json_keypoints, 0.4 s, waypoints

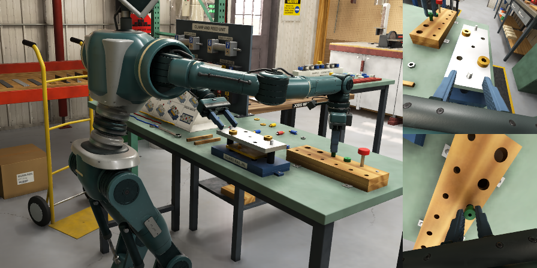R 516 -493 71, 0 -2 -100, 76 65 -1, 21. L 320 -186 102, -1 -88 -48, -100 1 0, 50. Base. Camera -657 -1355 506, 57 77 -28, 81 -59 3
{"right": {"points": [516.4, -490.1, 191.4, 500.8, -505.9, 71.7, 531.7, -479.4, 71.1]}, "left": {"points": [320.7, -80.8, 160.5, 285.0, -185.6, 102.5, 354.7, -186.1, 102.5]}, "base": [0.0, 0.0, 0.000]}

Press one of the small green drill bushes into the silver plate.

{"right": {"points": [485.3, -445.6, 236.6, 478.0, -452.9, 116.6, 493.3, -440.0, 116.5]}, "left": {"points": [321.5, -81.3, 154.8, 286.1, -184.8, 94.4, 355.8, -184.9, 94.0]}, "base": [0.2, 0.2, 0.000]}
